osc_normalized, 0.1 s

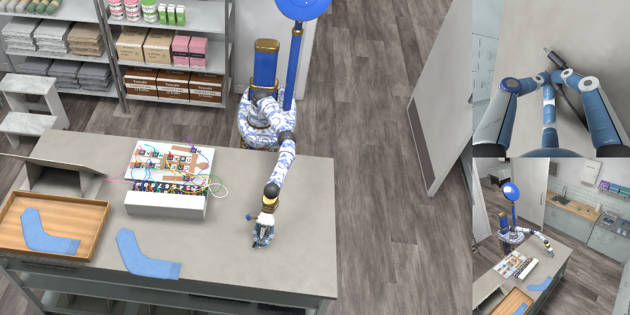R 859 71 14, 70 -10 -71, -70 11 -71, 6, tips 0 -11 146, 11 2 146, -12 3 146. Base. Camera 1854 46 1796, -64 -6 -76, -12 99 1

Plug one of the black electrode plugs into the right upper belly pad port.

[0.000, -0.003, 0.020, 0.000, 0.000, 0.000, 1.00, 0.000, 0.008, -0.003, -0.009, -0.007, -0.003, 0.009, -0.005, -0.002, 0.000, 0.000, 0.000]
